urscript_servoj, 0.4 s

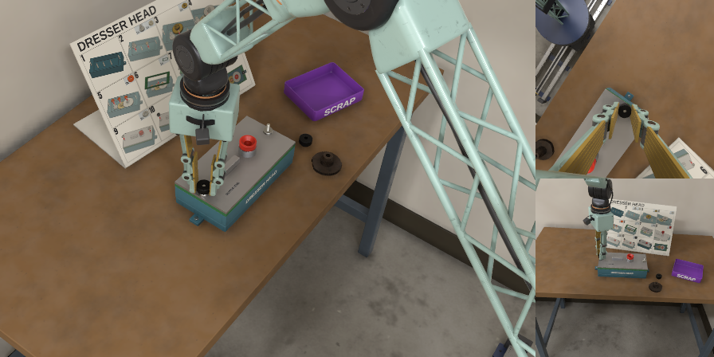R joints 13 45 95 0 39 48, 833 -192 107, 0 0 -100, 88 47 0, 28. Torso joints 148. Camera 202 599 1249, 35 -57 -74, -81 -58 7
servoj([0.2350, 0.7914, 1.6660, 0.0031, 0.6856, 0.8464])
rq_move(214)
set_torso([0.148])

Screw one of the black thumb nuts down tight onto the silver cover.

servoj([0.2327, 0.7909, 1.6672, -0.0059, 0.6839, 1.4930])
rq_move(229)
